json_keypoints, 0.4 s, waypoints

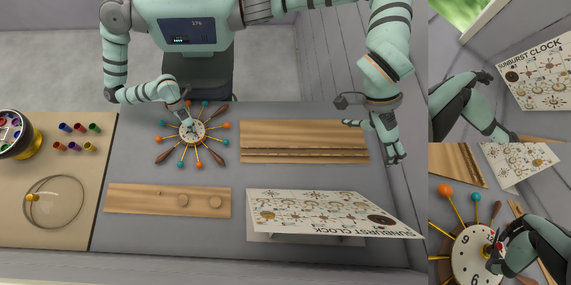R 358 -16 804, 3 0 -100, 85 53 2, 10, tips 15 23 90, 15 55 91, 6 36 56. L 530 478 1101, 0 0 -100, -80 -61 0, 81, tips 13 28 92, 18 -107 92, 4 -108 93. Base. Camera 731 146 1619, -35 -7 -93, -4 100 -6
{"right": {"points": [355.1, -16.0, 924.4, 345.6, -23.5, 804.1, 370.8, -7.7, 804.8], "thumb": [14.6, 23.3, 90.2], "index": [14.5, 54.8, 91.5], "middle": [5.7, 36.5, 56.5]}, "left": {"points": [530.4, 478.5, 1220.9, 490.4, 447.7, 1101.0, 570.4, 508.7, 1100.8], "thumb": [12.6, 28.5, 91.8], "index": [17.7, -106.8, 92.5], "middle": [3.9, -107.5, 93.3]}, "base": [0.0, 0.0, 0.000]}

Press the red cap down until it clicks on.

{"right": {"points": [357.2, -17.2, 932.0, 345.3, -25.1, 811.9, 370.8, -9.1, 812.1], "thumb": [14.7, 22.9, 90.3], "index": [14.2, 55.4, 91.4], "middle": [5.7, 36.1, 62.6]}, "left": {"points": [530.3, 478.6, 1220.9, 490.3, 447.8, 1101.0, 570.3, 508.8, 1100.8], "thumb": [12.8, 28.9, 91.7], "index": [17.8, -106.8, 92.2], "middle": [3.9, -107.6, 93.2]}, "base": [0.0, -0.1, 0.000]}
